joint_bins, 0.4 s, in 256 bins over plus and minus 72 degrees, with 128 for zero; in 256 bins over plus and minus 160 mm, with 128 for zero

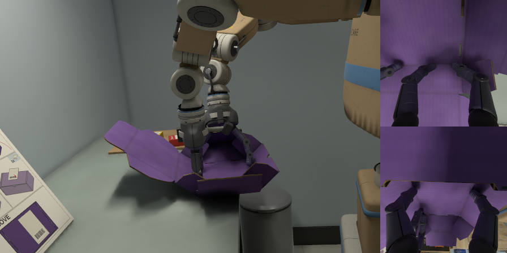R joints 99 6 -119 81 -47 19 -27, 408 -41 22, -8 29 -95, -96 -29 0, 110, tips 0 -63 146, 0 63 147. L joints 102 0 -121 76 -57 16 95, 439 79 23, 2 -7 -100, -28 96 -7, 30, tips 0 23 146, 0 -23 146. Torso joints 443. Base. Camera 175 809 344, 34 -91 -24, -94 -32 -11

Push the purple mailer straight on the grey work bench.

126 128 133 135 127 118 142 222 128 128 128 128 128 128 129 132 127 133 130 128 120 61 128 128 128 128 128 128 128 128 128 128
